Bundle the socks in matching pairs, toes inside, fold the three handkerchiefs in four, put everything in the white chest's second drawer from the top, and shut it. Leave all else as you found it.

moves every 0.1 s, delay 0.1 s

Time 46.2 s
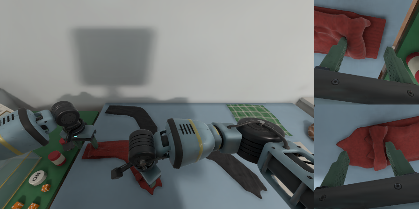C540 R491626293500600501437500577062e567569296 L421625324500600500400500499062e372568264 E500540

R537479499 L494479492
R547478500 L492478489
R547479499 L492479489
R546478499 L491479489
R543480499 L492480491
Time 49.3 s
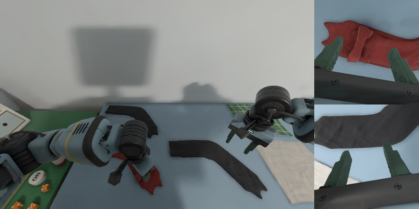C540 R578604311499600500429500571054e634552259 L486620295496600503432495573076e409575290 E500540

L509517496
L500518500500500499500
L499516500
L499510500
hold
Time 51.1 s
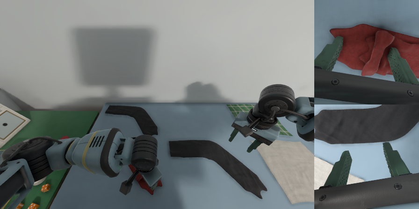C540 R581603312499600500429500571054e635551258 L490632294496600504436495577076e415581289 E500540

L499503500
R500500500 L499503500500500500493
L498503502
L497503503500500501492
L496503504
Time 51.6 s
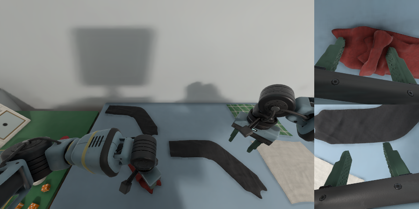C540 R581603312499600500429500571054e635551258 L490632294497600503436496577062e414581289 E500540

L496502504501500501492
L496502504
L497502503500500500493
L497502503500500500500
L497502503500500500492
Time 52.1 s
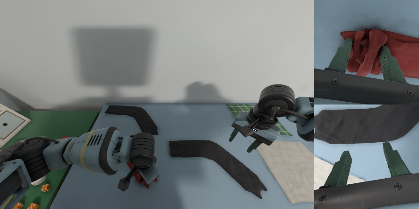C540 R581603312499600500429500571054e635551258 L488632296497600503436495577046e413580289 E500540

L497502504
L497502504500500501492
L496502504
L497502503500500500493
L497502503
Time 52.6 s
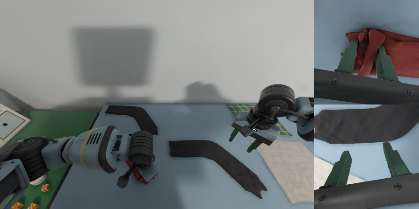C540 R581603312499600500429500571054e635551258 L487632298496600504436495577024e412580289 E500540

L497502503500500500492
L496502504
L497503503500500500493
L497503503
L497502503500500500495
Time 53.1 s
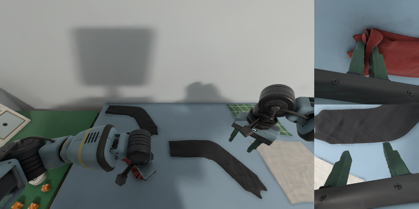C540 R581603312499600500429500571054e635551258 L485632299496600504436495577009e411580288 E500540

L497502504500500500495
L497503503
hold
L499502501
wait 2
L499503500
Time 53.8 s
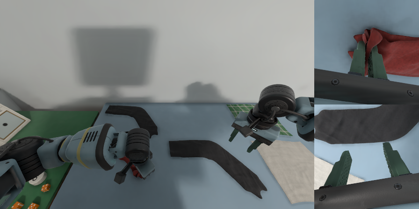C540 R581603312499600500429500571054e635551258 L484632300497600504436495577007e410579288 E500540

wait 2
L498495502498498499500
L496489503496496498500
L495485504496496497500
L494484504496496496500
L492484505495494495500
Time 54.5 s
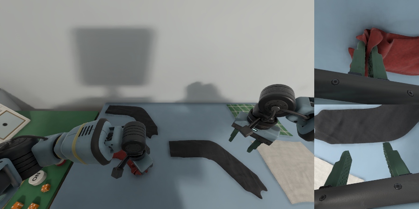C540 R581603312499600500429500571054e635551258 L483627301500600499433500574007e408578288 E500540

L489485508493492494500
L486486510493491493500
L484488511493492492500
L483489511494492492500
L483491511494492492500
